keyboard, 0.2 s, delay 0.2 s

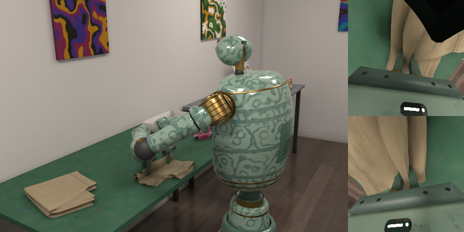R -60 741 1752, 6 99 12, -84 -1 54, 15. L -153 740 1616, 8 99 13, 85 0 -53, 15. Base. Camera 764, -1 27 96, 100 3 0

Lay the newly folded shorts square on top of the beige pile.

R> d1 r14 s1 x7 L> d1 r13 s1 x7
